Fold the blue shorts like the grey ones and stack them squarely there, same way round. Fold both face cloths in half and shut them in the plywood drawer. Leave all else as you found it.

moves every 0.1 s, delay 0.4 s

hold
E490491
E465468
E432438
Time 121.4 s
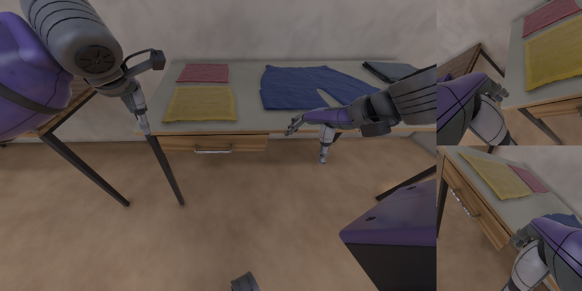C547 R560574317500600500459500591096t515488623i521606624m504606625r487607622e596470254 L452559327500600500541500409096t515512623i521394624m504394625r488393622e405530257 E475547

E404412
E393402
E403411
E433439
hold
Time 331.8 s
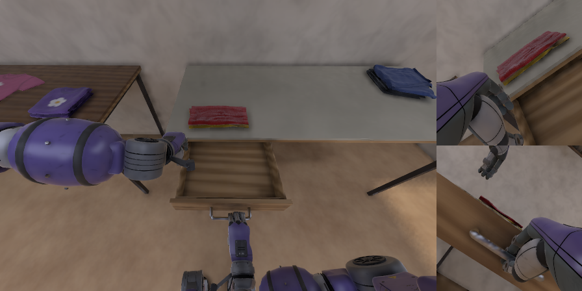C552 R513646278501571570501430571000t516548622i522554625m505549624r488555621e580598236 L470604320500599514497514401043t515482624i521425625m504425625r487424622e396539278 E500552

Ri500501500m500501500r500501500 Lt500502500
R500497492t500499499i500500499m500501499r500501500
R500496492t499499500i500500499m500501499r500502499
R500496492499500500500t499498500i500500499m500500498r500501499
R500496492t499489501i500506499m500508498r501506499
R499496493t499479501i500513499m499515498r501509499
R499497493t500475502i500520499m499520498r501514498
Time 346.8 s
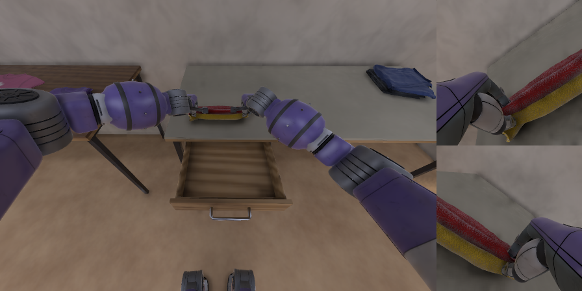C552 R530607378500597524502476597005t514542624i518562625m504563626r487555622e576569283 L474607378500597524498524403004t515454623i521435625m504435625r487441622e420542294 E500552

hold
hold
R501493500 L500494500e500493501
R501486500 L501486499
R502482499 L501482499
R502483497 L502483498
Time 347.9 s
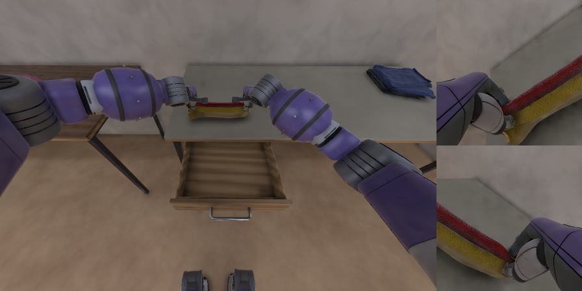C552 R530597378500597524502476597005t514542624i518562625m504563626r487555622e578566284 L475597378500597524498524403004t515454623i521435625m504435625r487441622e419536294 E500552

R510495482 L511494483
R510497480501500500500 L510496481e499496500
R510497480 L509497480e499496500
R509498479 L509499479501500500500e498498499
R508498478 L508499478
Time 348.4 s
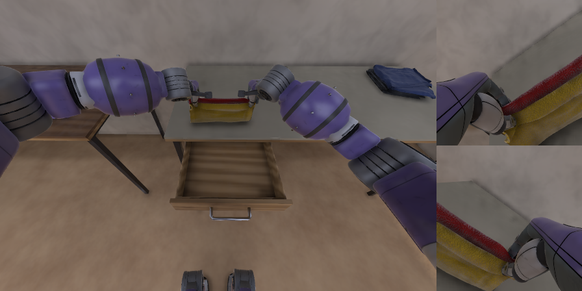C552 R534590373500597524502476597005t514542624i518562625m504563626r487555622e584563282 L479590373500597525498525403004t515454623i521435625m504435625r487441622e417533294 E500552

R507501477500500499500 L507501477
R506502478501500500500 L505502477501500500500
R504506480501500500500 L504506480
R503509481502500500500 L503510481501500500500
R502513483e510503487 L502513483501500501500
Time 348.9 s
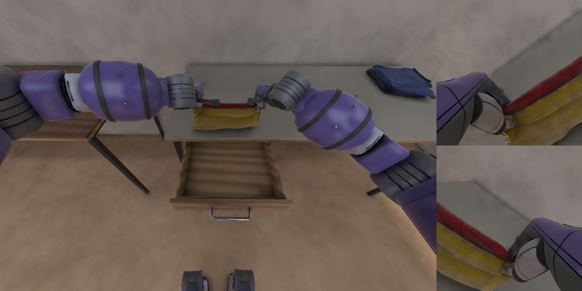C552 R539589362500597525502475597005t514542624i518562625m504563626r487555622e593564275 L483589362500597526498526403004t515454623i521435625m504435625r487441622e416532293 E500552

R502514484501500500500 L502514484
R501515486501500500500 L502515486501500500500t506465478e499507499
R501515487 L501516487e500508499
R501516488501500500500 L501515488502500500500e500509499
R501514489 L500514489e501508499
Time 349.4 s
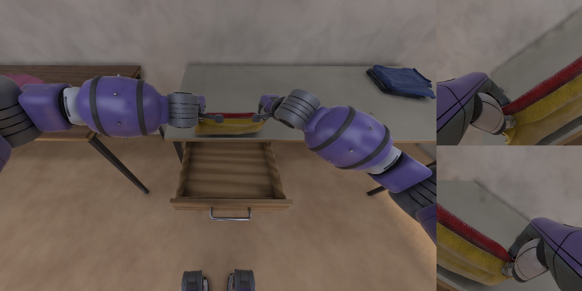C552 R541592352500596528502472596005t514543624i518562625m504563626r487555622e599566268 L485592352500596528498528404004t515454623i521435625m504435625r487441622e414536292 E500552

R500515489501500500500 L500515489501500500500
R500513491 L500513491
R500509494 L500509494
hold
hold
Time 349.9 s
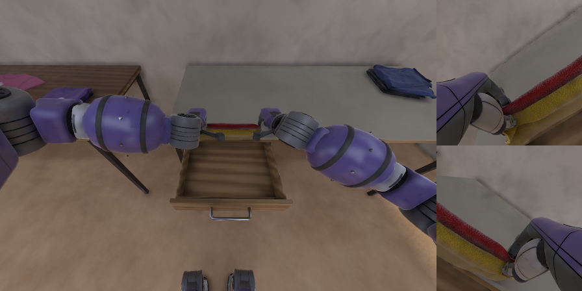C552 R541600345500596530502470596005t514543624i518562625m504563626r487555622e602569262 L486600345500595530498530405004t515454623i521435625m504435625r487441622e414540291 E500552

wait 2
R500505499 L500505499
R500511498 L500511498
R500514497 L500514497
R500514497 L500514497
R500513496 L499513497
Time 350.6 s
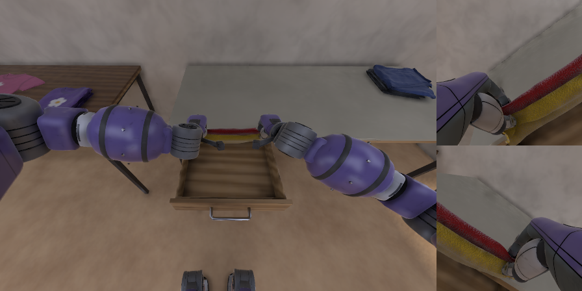C552 R541603342500595530501470595005t514543624i518562625m504563626r487555622e602570259 L486604343500595531498531405004t515454623i521435625m504435625r487441622e414542291 E500552

R500514496 L499514496
R500514496 L500514496e502506500
R500515496 L500515496e503506500
R500515495t507538477 L500515495501500500500e503508499
R500514495 L500515494
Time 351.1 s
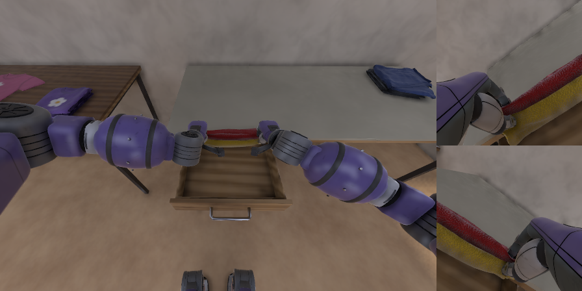C552 R541610341500595530501470595005t514543624i518562625m504563626r487555622e602573257 L486610341500595530498530405004t515454623i521435625m504435625r487441622e415546290 E500552

R500516493 L500515494
R501515493e500503495 L500515494
R500516492e500503495 L500516493
R500515493e500504494 L500516492
R500516492e499505493 L499515491
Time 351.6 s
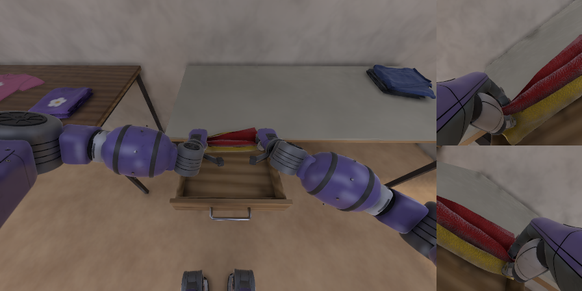C552 R541617338500595530501470595005t514543624i518562625m504563626r487555622e601575254 L486618339500595531498531405004t515454623i521435625m504435625r487441622e416550290 E500552

R500516491e499505493 L500516491
R500515490e499505493 L500515491
R500515490e500505492 L500515490
R500514490e500504492 L499514489
R500513489 L499513489499500500500
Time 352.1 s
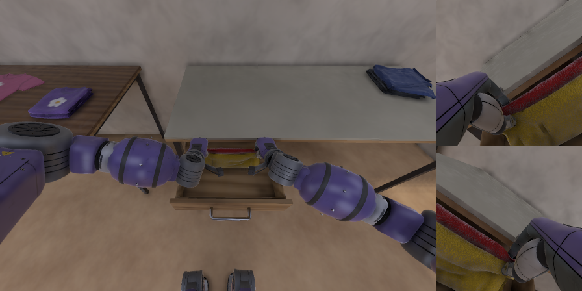C552 R541626335500595530501470595005t514543624i518562625m504563626r487555622e601578251 L486626335500595531498531405004t515454623i521435625m504435625r487441622e417556288 E500552

R500512489 L500513490
R500513489499500500500 L500512490
R500511489 L500512488499500500500
R500510488499500500500 L500510488
R500508488499500500500 L500508487499500500500e501504499
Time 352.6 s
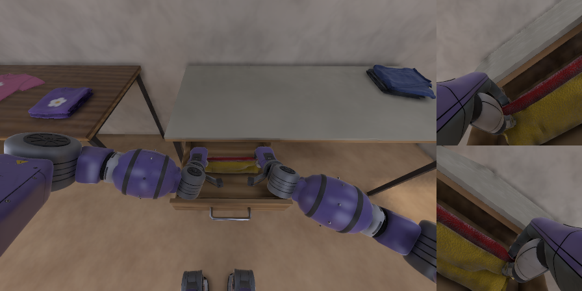C552 R541633330500595530501470595005t514543624i518562625m504563626r487555622e601580247 L485633330500595531498531405004t515454623i521435625m504435625r487441622e417560286 E500552

R500507487498500500500 L500506488498500500500
R500505487497500500500 L500505488497500500500
R500504487497500500500 L500505487497500500500
R500504487497500500500 L500504487497500500500
R500503488 L500503488
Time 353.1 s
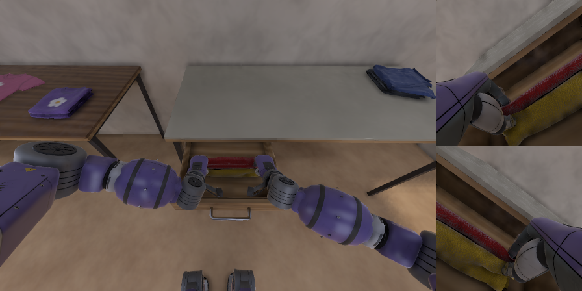C552 R541638323500596529501471596005t514543624i518562625m504563626r487555622e601581243 L485639324500596529498529404004t515454623i521435625m504435625r487441622e418564285 E500552

R500501493498501500500 L499501492
L499500497499500500500
hold
L500500501
hold
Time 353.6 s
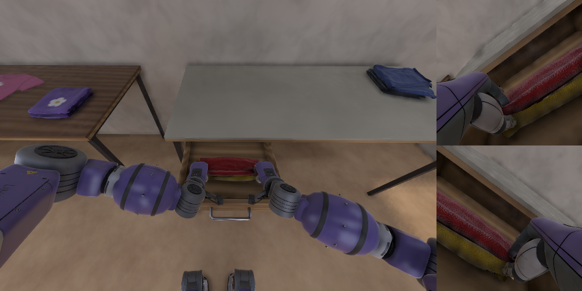C552 R541640317500597525501475597005t514542624i518562625m504563626r487555622e602581240 L485641317500597525498525403004t515454623i521435625m504436625r487441622e417566283 E500552

R500500499t505531483i502480492m500490495r500503500 Lt504472484i499520493m501509497r500498500
R500500498499500500500t502507495i503496497m500500498r500510500 L500500498498499500500t502497496i500506498m500500499r500491500
R500500497498500500500t501482500i503510500m500510500r501513500 L500499497t500521501i500493500m500491500r500487500
R500499498497499500500t500476500i502514500m501512500r500516500 L500499497497500500500t500527501i501489500m500489500r500487500
R500499498497500500500t500475501i501514501m500512501 L500499498t500527501i500488501m500490501
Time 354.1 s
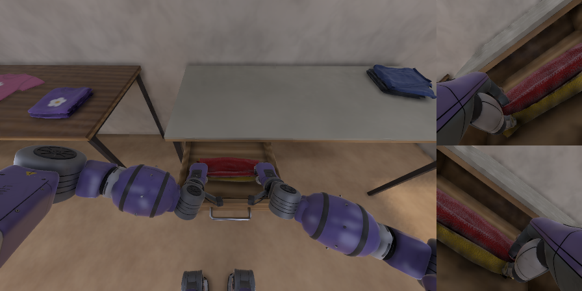C552 R541640316500597524502476597005t514542624i518562625m504563626r487555622e602581240 L485641317500597524498524403004t515454623i521435625m504436625r487440622e417566283 E500552

R500499497497500500500t500487500i500506500m500505500r500507500 L500499498497500500500t500514500i500494500m500496500
R500499497497500500500t500497500i500501500m500501500e502495504 L500499497497500500500t500503500i500499500e500495503
R501499497497500500500t500502500m500499500 L500499496497500500500
R500499497497500500500m500499500 L501499496497500500500
R500499496497500500500 L500499497496500500500t500499500
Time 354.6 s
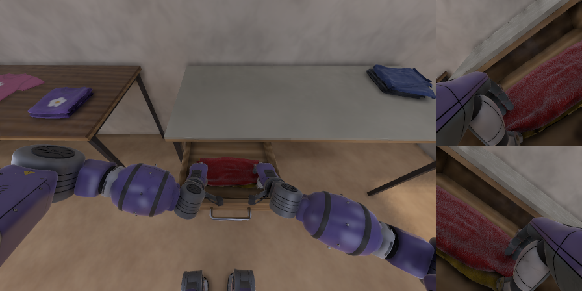C552 R541640315500598520502480598044t515518624i521576625m504576625r487574622e603581241 L485640315500598521498521402043t515482624i521424626m504424625r487425622e417565283 E500552

R500498497497500500500 L500499497497500500500
R500499497497500500500 L500499497497500500500
R500499497497500500500 L500499497497500500500
R500499497497500500500 L500499498497500500500
R500499498497500500500 L500500497
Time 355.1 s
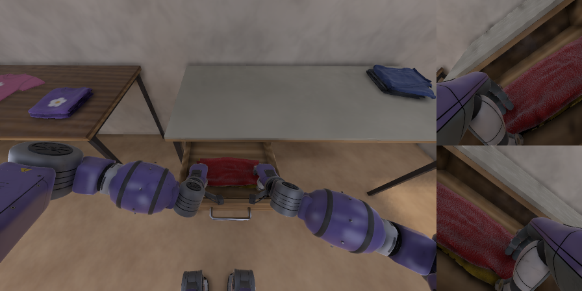C552 R541640313500599514502486599043t515518624i521576625m504576625r488575622e604579242 L485640313500599515499515401043t515482624i521424626m504424625r487424622e416564284 E500552

R500499498 L500499497498500500500
R500495497499500500500 L500494497
R500488496 L500487497
R500482497 L500482497
R500480498501500500500 L500481497501500500500e497490503
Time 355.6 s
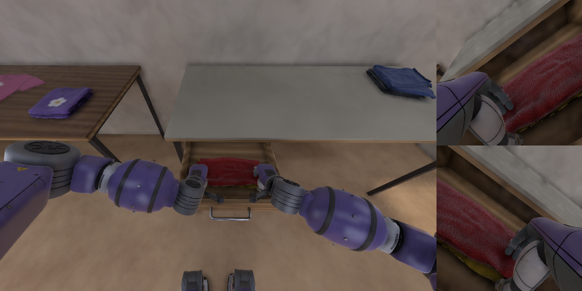C552 R541639311500600509502491600043t515518624i521576625m504576625r488575622e604578243 L485640312500599510499510401043t515482624i521424626m504424625r487424622e416563284 E500552

R500479498502500500500 L500479498502500500500e498490504
R500477499504500500500 L500478499504500500500e497491503
R500477499506500500500 L500477500506500500500
R500477500508500500500 L500477500508500500500
R500478501509500499500 L500478500509500500500
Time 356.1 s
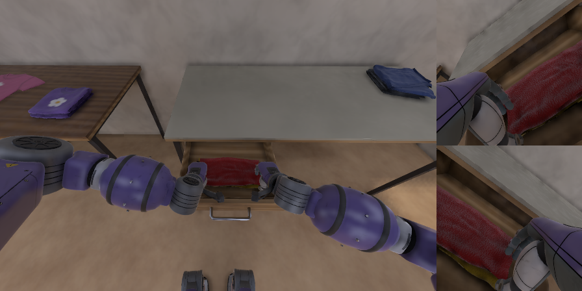C552 R541632310500600510502490599043t515518624i521576625m504576625r488575622e606576243 L485632310500599510499510401043t515482624i521424626m504424625r487424622e414560285 E500552

R500478502509500499500 L500478501509500500500
R499480502508500500500 L500480502508500500500e501494503
R500482502507500500500 L500482503507500500500
R500488502505500500500 L501488502505500501500
hold
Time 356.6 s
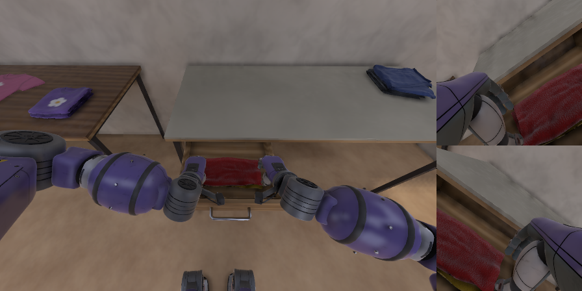C552 R541620310501597522502478597043t515518624i521576625m504576625r488575622e608574242 L485620310500597523499523403043t515482624i521424626m504424625r487424622e413557285 E500552

R500499500 L500499500
hold
L500500500
hold
hold
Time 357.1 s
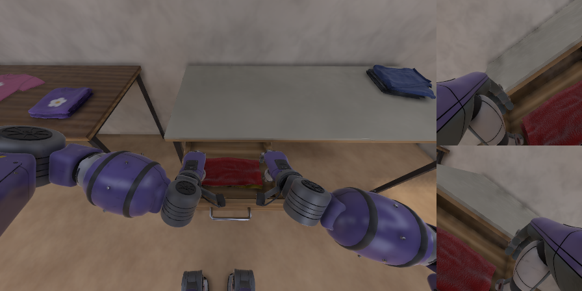C552 R541613311501595531502469595043t515518624i521576625m504576625r488575622e609573241 L485614311500595531498531405043t515482624i521424626m504424625r487424622e413555286 E500552

L501500500
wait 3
R496500492504500500500t500503500i500497500m500496500r500496500e500502497 L494498500501500500500
R491501484508500500500t500504500i500496500m500495500r500495500 L489497499503500499500
R488501479509500500500t500504500i500496500m500495500r500494500 L486497499504500499500
R486501478510500500500t500504500i500496500m500495500r500494500 L485497498503500500500
R487501479511500500500t500503500i500496500m500495500r500494500 L485498499503500501500e487494493
